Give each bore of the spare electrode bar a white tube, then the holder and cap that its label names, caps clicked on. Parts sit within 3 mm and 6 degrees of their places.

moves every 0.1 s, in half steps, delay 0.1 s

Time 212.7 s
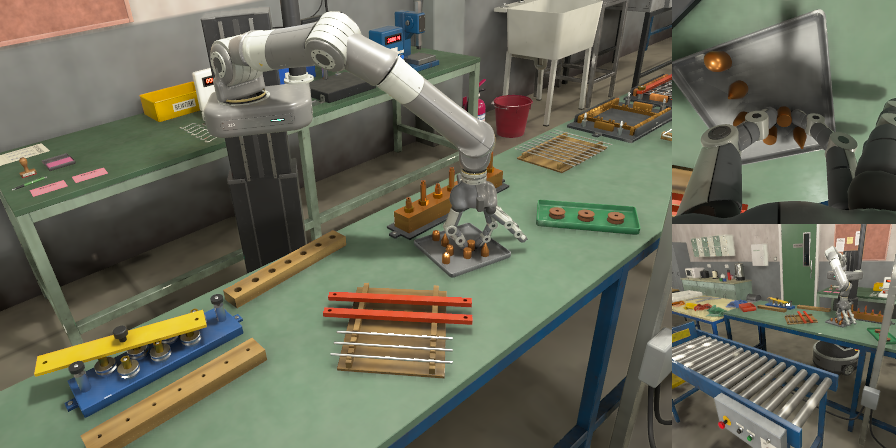C530 R576693551500600500600500508014t500480676i530623659m500518678r470621660e498563562

R500496500t500525488m500461479r500492506
R500482500i500492506r500492506
R500468503i500492505r500492505
R502466513500496500500i500492505r500492505
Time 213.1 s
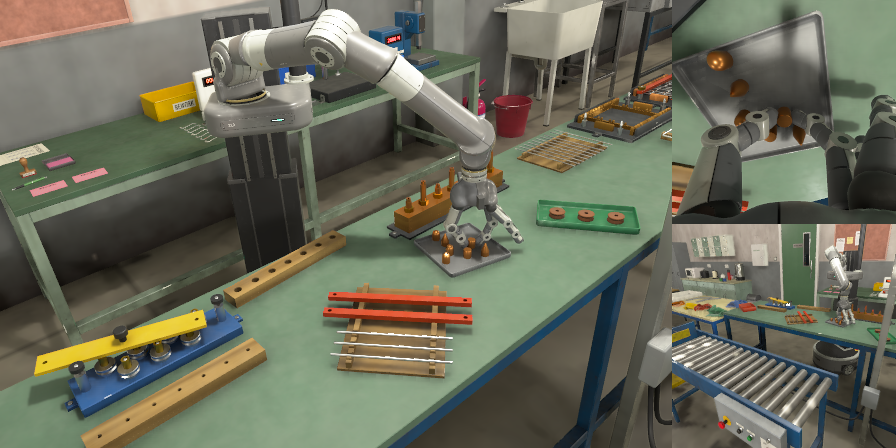C530 R576690551500600500600500508013t500481675i530612667m500518678r470612667e498562562

R507468530500490500500i500493504r500492505
R514466552500480500500i500492504r500492505
R520462570502472499500i500493504r500492504
R521462576502466499500i500493503r500493503
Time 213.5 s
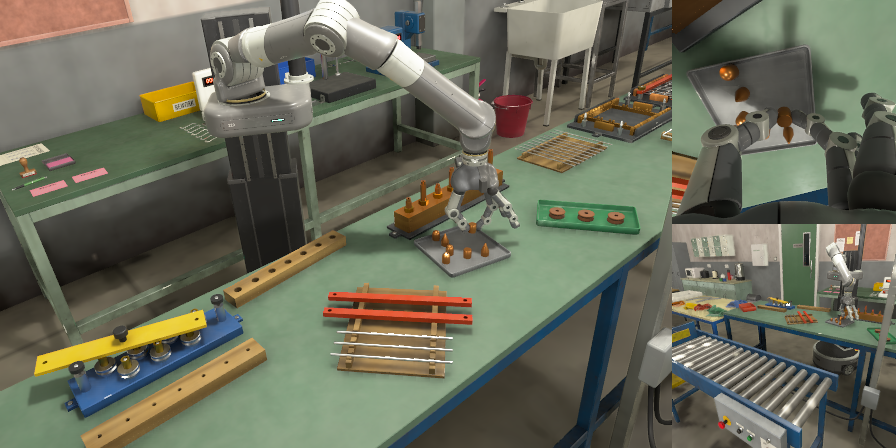C530 R578683560501600500598500520013t500481675i530602673m500518678r470602673e498556565

R521464576500464500500i500494503r500494503e511480522
R520466577500462500500
R521466576502462499500
R523466578502462499500
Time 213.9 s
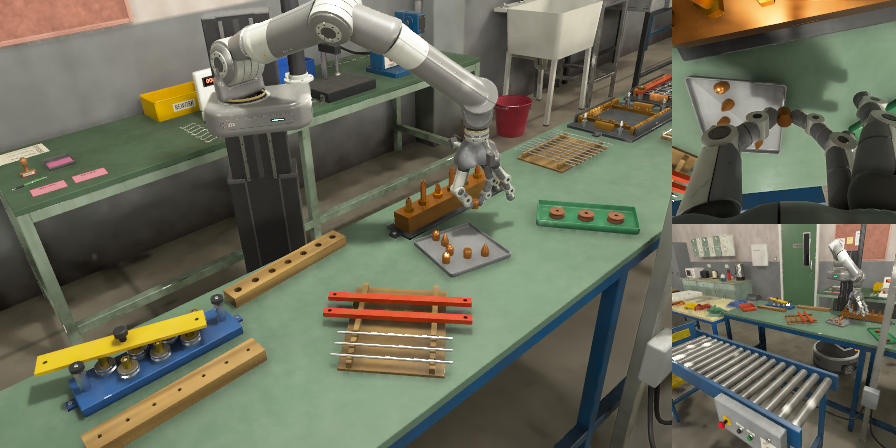C530 R583675577501600500588499547013t500481675i530596676m500518678r470595676e500551570

R523468578502464499500
R521470579500464500500
R521470579500462500500
R522472581502462499500
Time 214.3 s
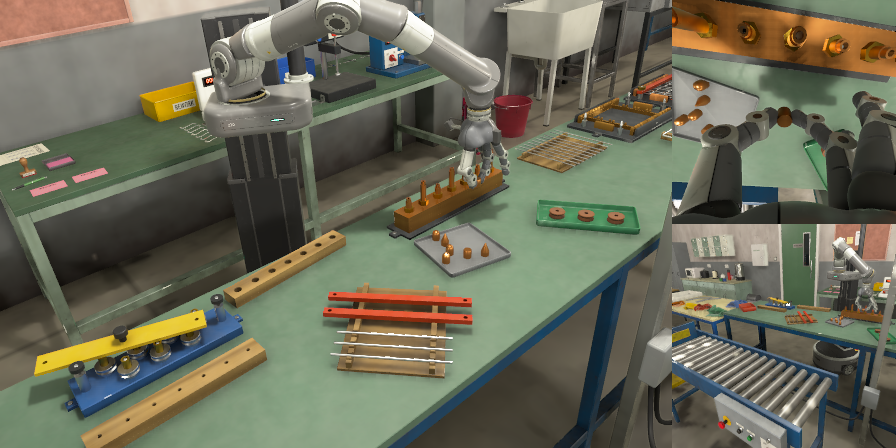C530 R588668595502600501571498570013t500481675i530595676m500518678r470595676e504547577

R521474579502464499500
R523474578502464499500
R522478581502464499500e521508532
R522486581502464499500e524514532
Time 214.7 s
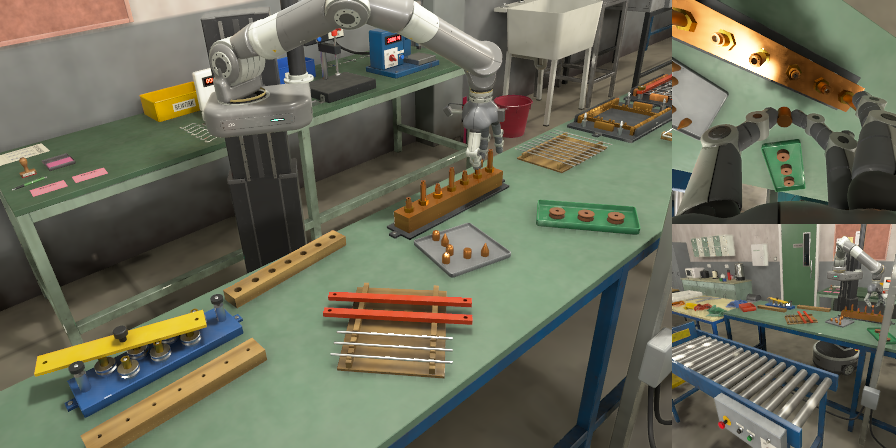C530 R593662613502600503548497588013t500481675i530595676m500518678r470595676e508546584

R521492576502468499500e526516535
R514504557502478499500
R509516533502486499500
R504514512
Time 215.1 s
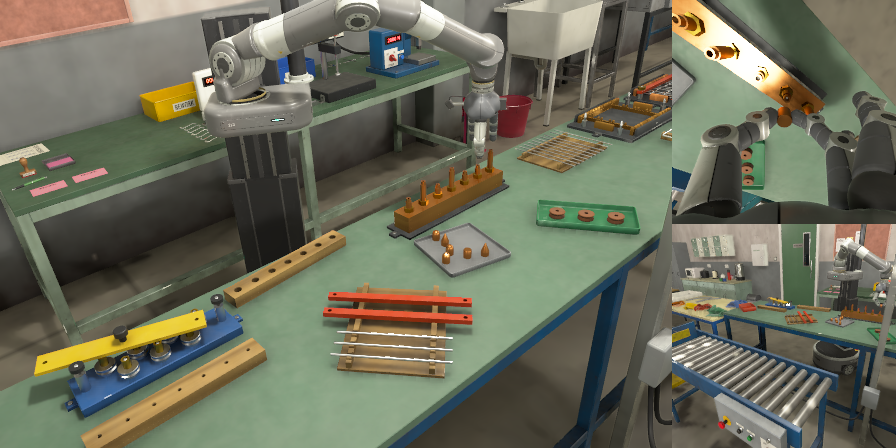C530 R597662627501600504528496596013t500481675i530595676m500518678r470595676e513549591

R501504504500498500500
hold
hold
R499504498
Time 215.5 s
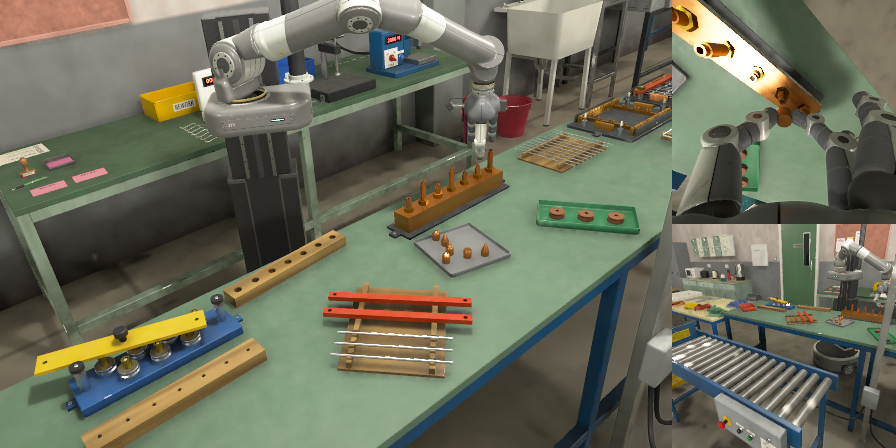C530 R598663628501600504526496596013t500481675i530595676m500518678r470595676e514551593

R499512498
R500514500
R500512500
R494512502
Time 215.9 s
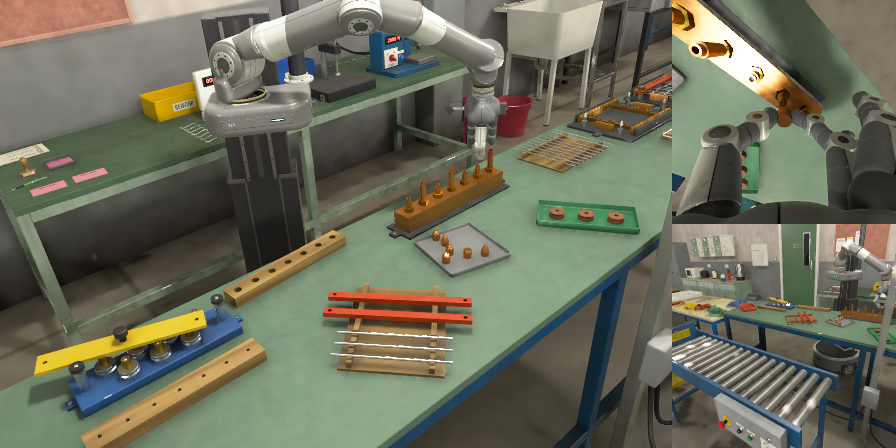C530 R598665628501600504526496596013t500481675i530595676m500518678r470595676e515552593

R488514504
R491514502
R497516500
R500518500
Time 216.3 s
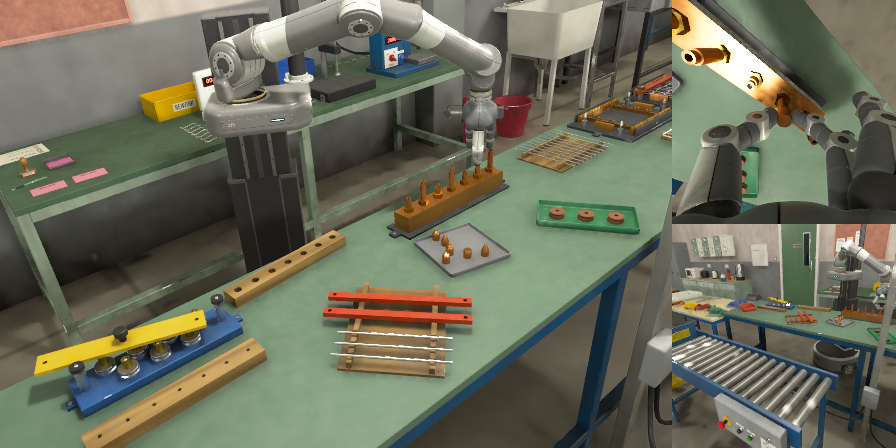C530 R596668629501600504527496596013t500481675i530595676m500518678r470595676e515553592

R500518500
hold
R497512500
hold
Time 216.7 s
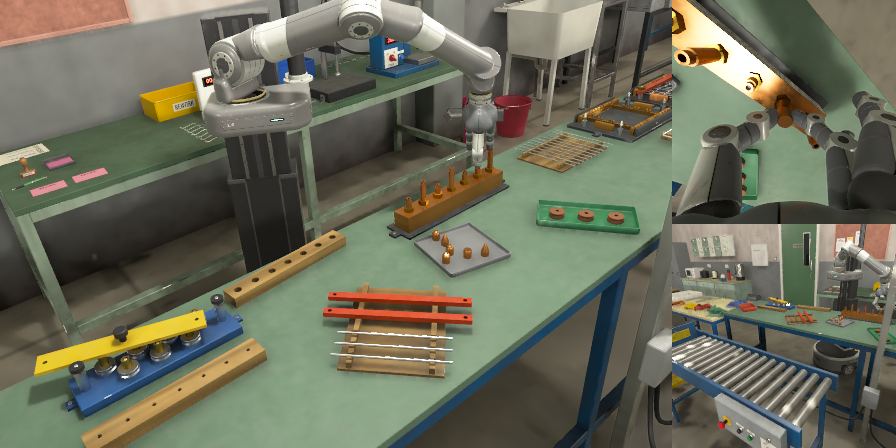C530 R597670629502600504527496596013t500482674i530595676m500518678r470595676e516554592

hold
R497500500
R497490500
R500490500
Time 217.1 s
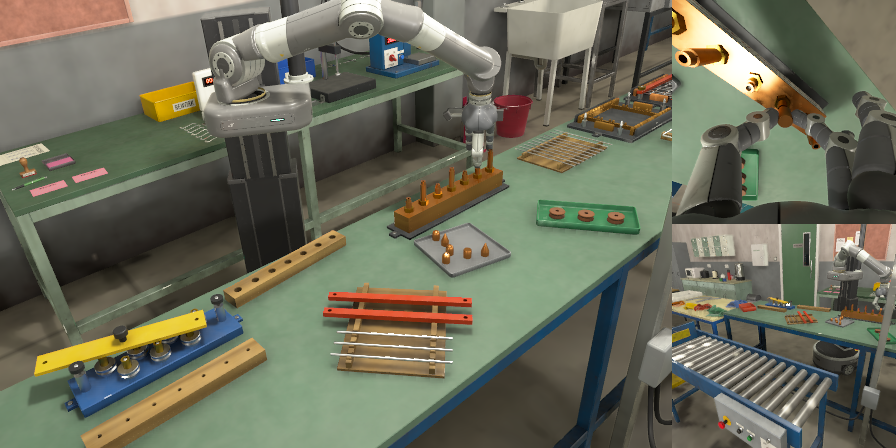C530 R596670629501600504526496596013t500482674i530595676m500518678r470595676e515554592

Rt500523490i500499500m500460478
R498500501
R498504501
R500510500
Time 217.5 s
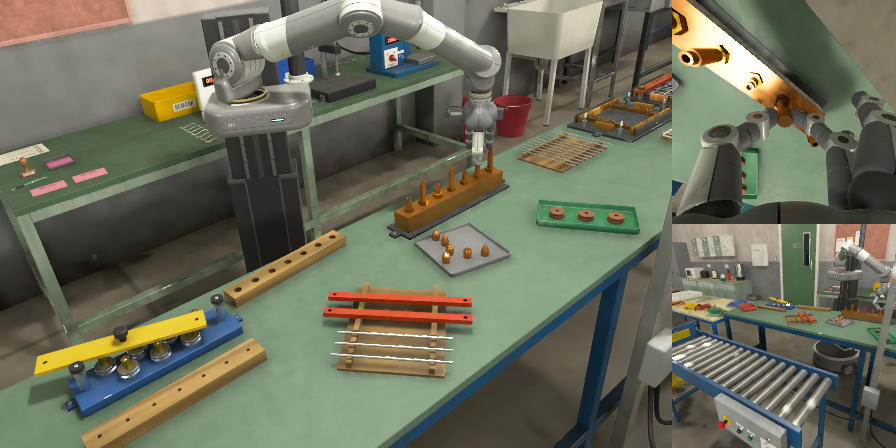C530 R596669629501600504526496596013t500482675i530594676m500518678r470595676e515553592

R500516500
hold
R499512498
hold
hold
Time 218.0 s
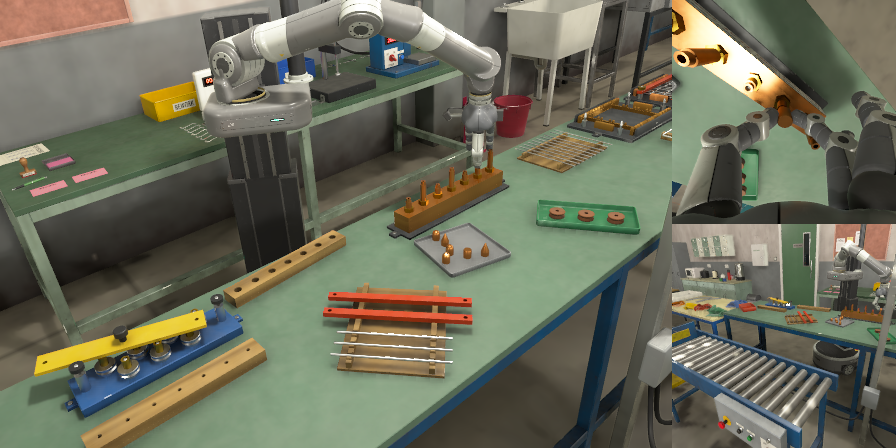C530 R596670629502600504527496596013t500482675i530594676m500518678r470595676e516554593

R499500498
R499490498
R500490500
R501492502
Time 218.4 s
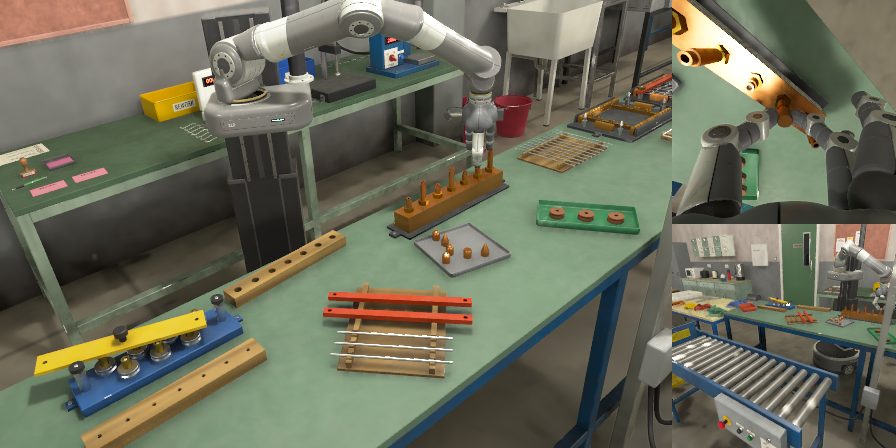C530 R596669629501600504526496596013t500482675i530594676m500518678r470595676e515553592

R501500502
R500506500
R500512500
R500514500
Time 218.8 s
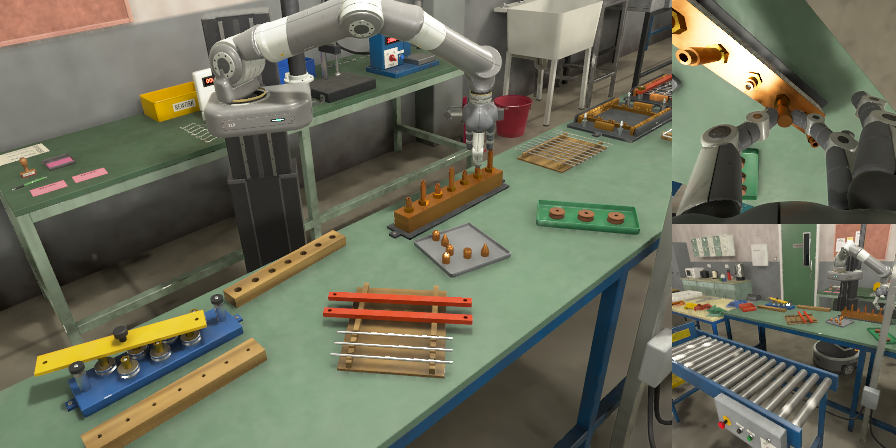C530 R597670629501600504527496596013t500482675i530594676m500518678r470595676e515553593

R500512500
hold
hold
R498500501
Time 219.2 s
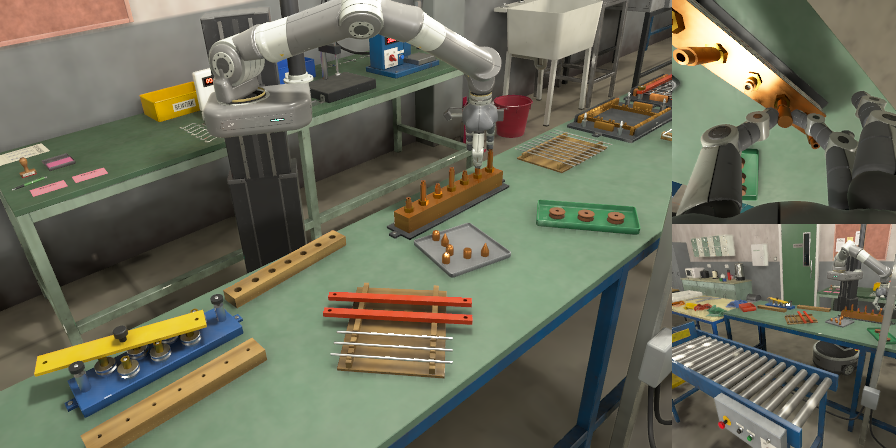C530 R597670629502600504527496596013t500482675i530594676m500518678r470595676e516554593

R500490500
R508486497
R511482494
R506480495
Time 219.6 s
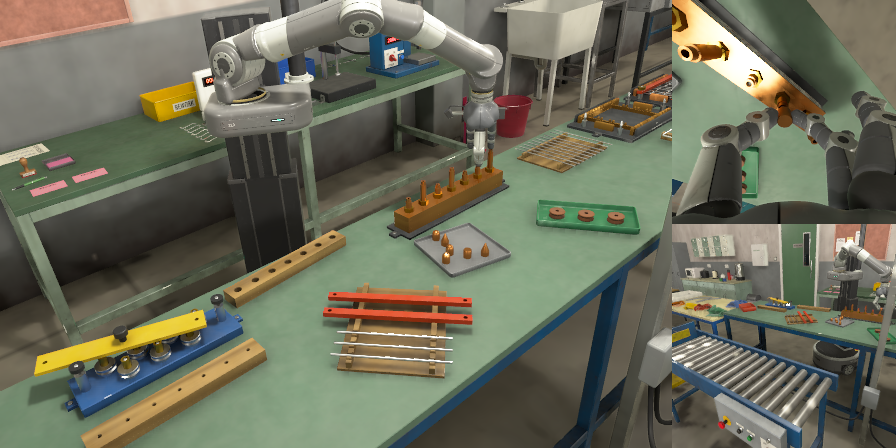C530 R598668628501600504527496596013t500482675i530594676m500518678r470595676e515553593

R502480499
R498480501
R496480501
Rt500523490m500460477
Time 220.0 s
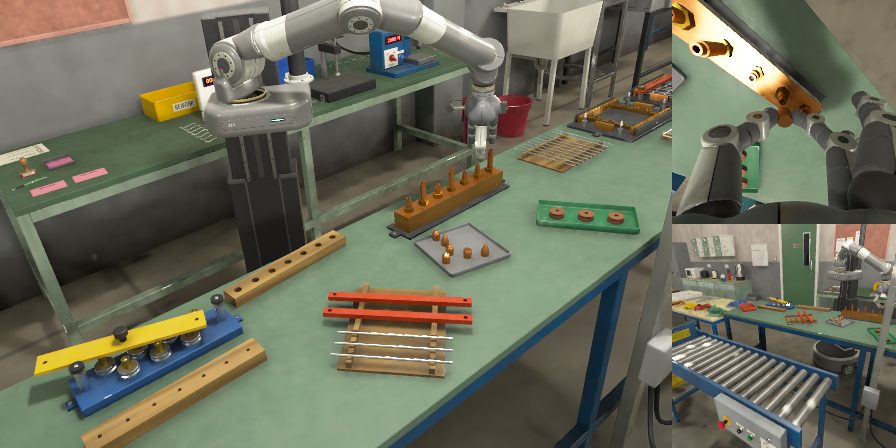C530 R598664628501600504526496596013t500482675i530594676m500518678r470595676e515551593

hold
R500500500
hold
hold
R499506498
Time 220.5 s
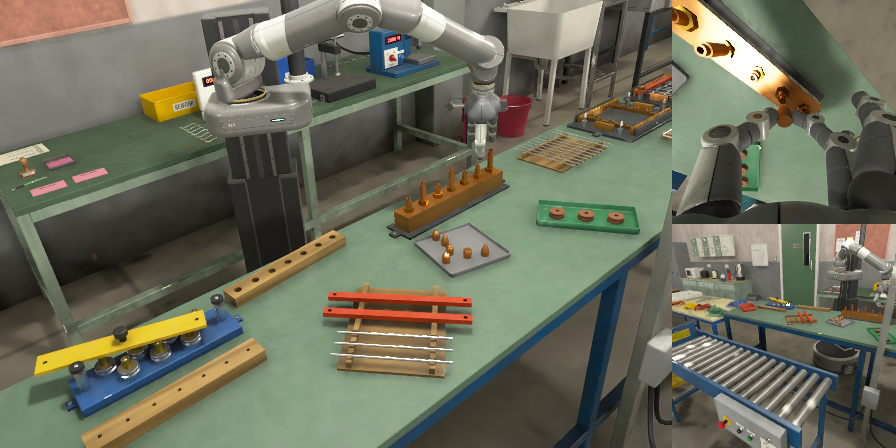C530 R598663628501600504527496596013t500481675i530594676m500518678r470595676e514550593

R499512498
R499514498502500499500
R499512498e499512488
R493512500
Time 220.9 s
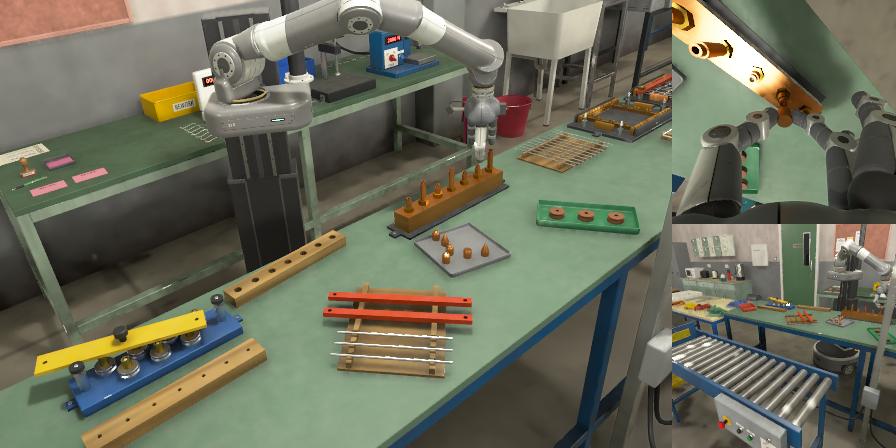C530 R598665628502600504526495596013t500481675i530594676m500518678r470595676e515551593

R488512504
R491514504
R498516501
R500518500
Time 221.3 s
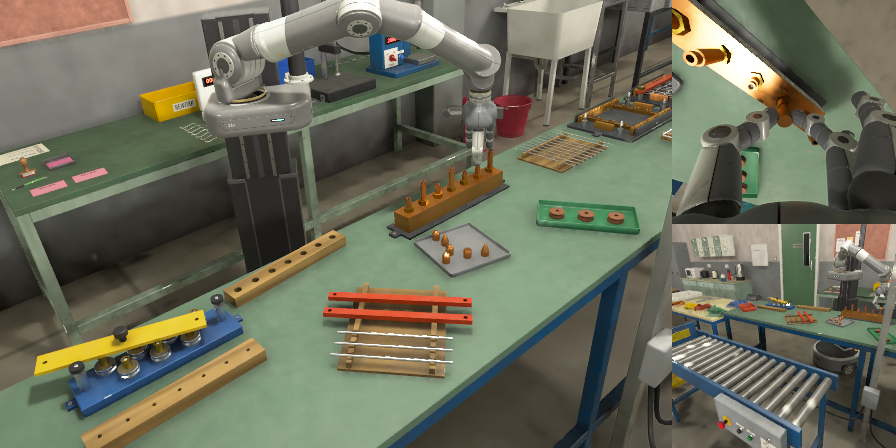C530 R596669628502600504526495596013t500481675i530594676m500518678r470595676e514553591

R500518500
hold
hold
hold
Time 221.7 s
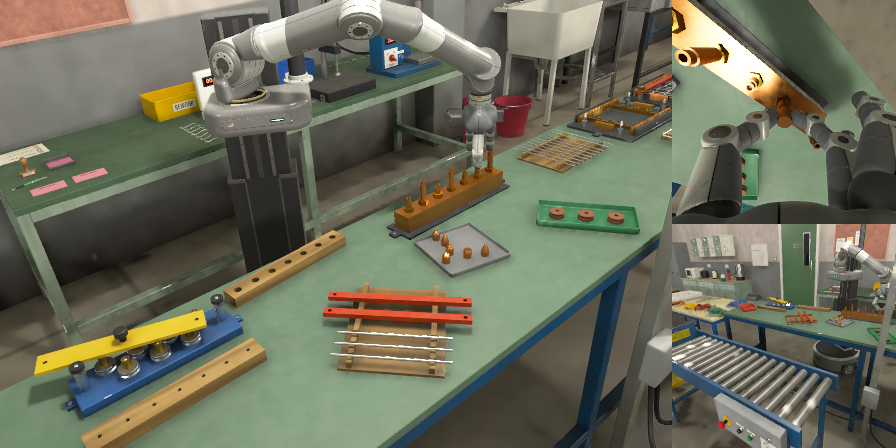C530 R597670628502600505527495596013t500481675i530594676m500518677r470595676e515554591

R498498501
R498488501
R498490501
hold
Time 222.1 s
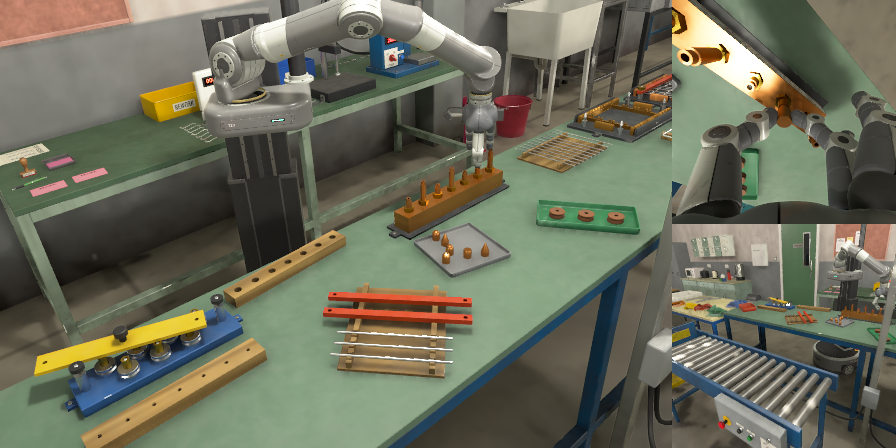C530 R597669628502600505526495596013t500481675i530594676m500518677r470595676e515554592

hold
R500502500
R498510501
R498516501
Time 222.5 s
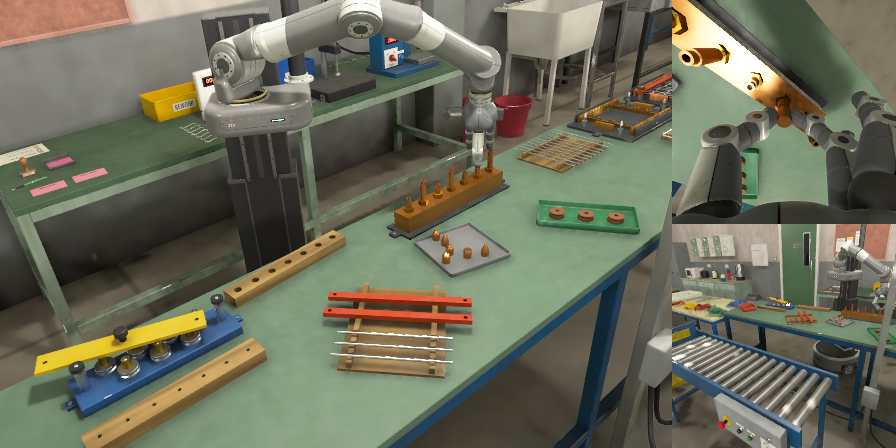C530 R596669628502600505526495596013t500481675i530594676m500518677r470595676e515553592

R500512500
hold
hold
R499500498
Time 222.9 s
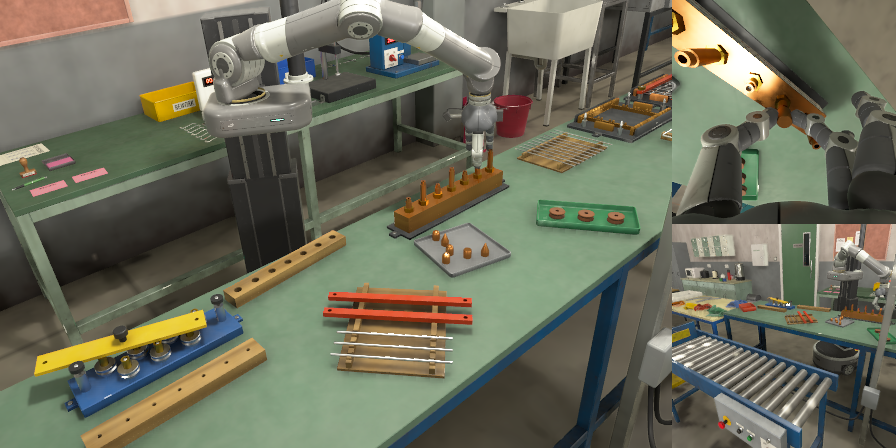C530 R596670629502600504527495596013t500481675i530594676m500518677r470595676e515554592

R499490498
R502490499
hold
R500500500
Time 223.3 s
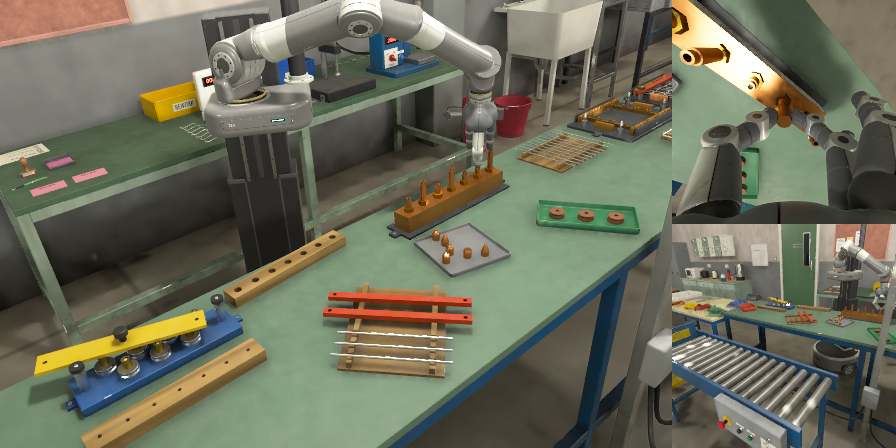C530 R596669628502600504526495596013t500481675i530594676m500518677r470595676e515553592

R500504500
R500512500
R498516501
R498512501
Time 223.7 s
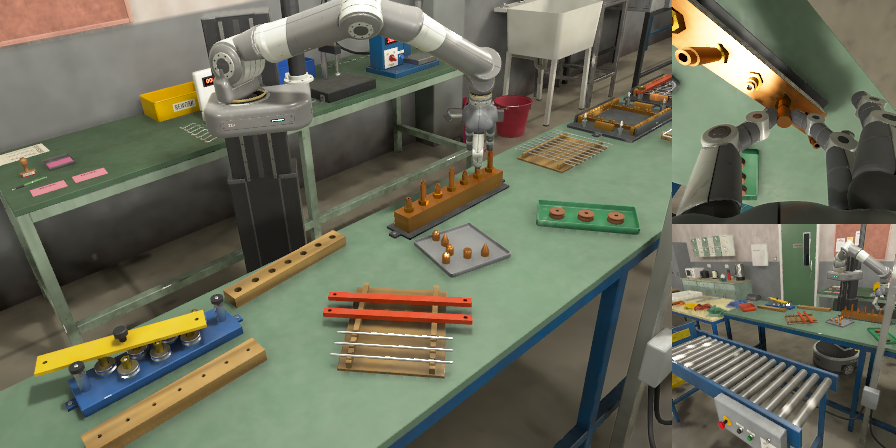C530 R597670628502600505527495596013t500481675i530594676m500517677r470595676e515554592

hold
hold
R498498501
R498488501
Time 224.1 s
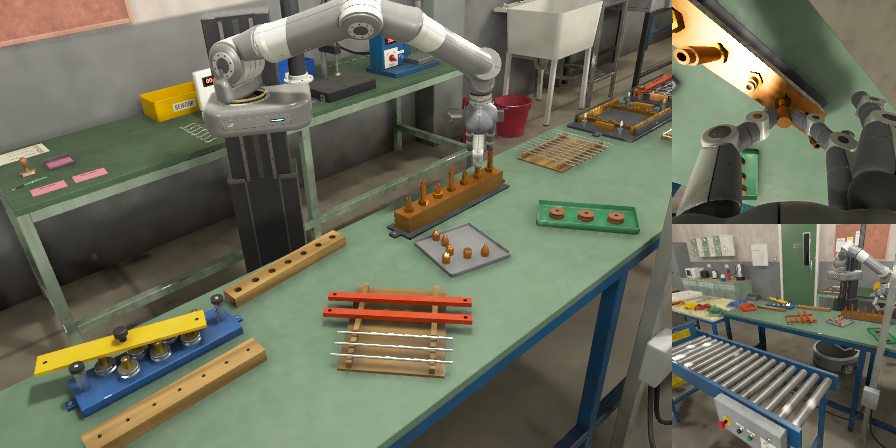C530 R597670628502600504526495596013t500481675i530594676m500517677r470595676e515554592

R506484498
R511482494
R508482497
R502480499
